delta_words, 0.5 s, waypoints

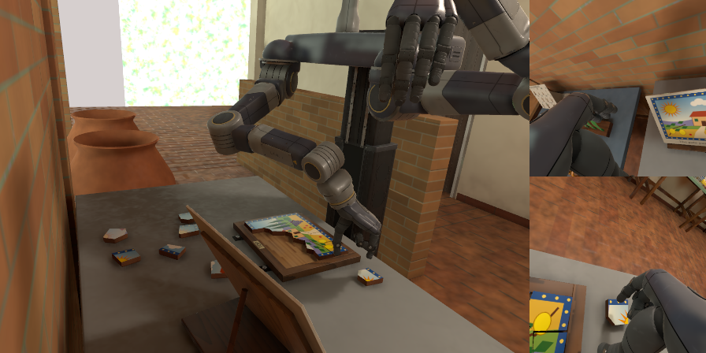R 229 415 733, -7 100 0, 100 7 2, 40, tips 15 9 124, 15 85 126, 7 44 74, -10 40 66, -21 39 59. L 170 32 481, 0 100 0, 38 0 92, 96, tips 15 12 123, 21 -106 124, 4 -106 125, -13 -107 122, -28 -104 102. Base. Camera 475, 2 32 95, 100 -6 0

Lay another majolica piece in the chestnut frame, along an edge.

R right 34 down 11 near 24 tipaway 1 ccw 30 tipright 4 close 1t500500500i500500500m500500499r500500500l500500500 L right 0 tipaway 0 B500500500
